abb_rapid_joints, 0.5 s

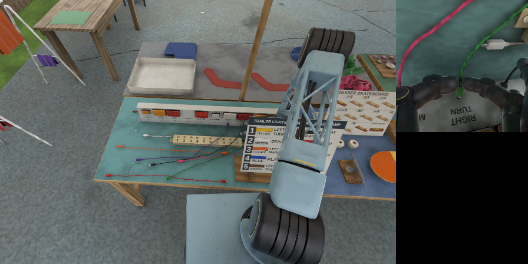R joints 22 65 -4 107 -73 -24 -34, 685 -196 882, 36 20 -91, 3 97 22, 4, tips 0 -17 158, 30 94 177, 0 10 162, -30 94 177. Torso joints 770. Base. Head -2 57. Camera 11 201 1908, 55 -1 -83, -3 -100 0
MoveAbsJ [21.6,64.9,-4.5,106.6,-73.3,-23.8,-33.9], vmax, fine, tool0;
g_MoveTo 3.9;
Set_thumb [0.0,-17.1,158.2];
Set_index [30.3,94.3,176.7];
Set_middle [0.0,10.1,161.5];
Set_ring [-30.3,94.3,176.7];
Set_torso [769.7];
Set_base [0.0,0.0,0.0];
Set_head [-1.6,56.6];

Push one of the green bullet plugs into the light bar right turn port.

MoveAbsJ [21.7,65.3,-3.5,105.1,-74.2,-22.3,-30.3], vmax, fine, tool0;
g_MoveTo 0.0;
Set_thumb [0.0,-12.0,155.1];
Set_index [30.3,93.8,177.0];
Set_middle [0.0,0.2,155.5];
Set_ring [-30.3,93.8,177.1];
Set_head [-1.7,56.6];
